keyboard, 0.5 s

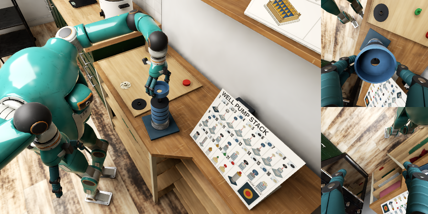R -276 595 283, 0 100 -1, 10 1 99, 126, tips 0 -75 146, 12 74 147, -12 74 147. L -10 656 686, 1 100 -1, 67 0 75, 80, tips 0 51 145, 12 -46 147, -12 -46 147. Base. Camera 1730, 0 75 66, 100 1 0

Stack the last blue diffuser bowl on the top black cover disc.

L> d1 f46 x15
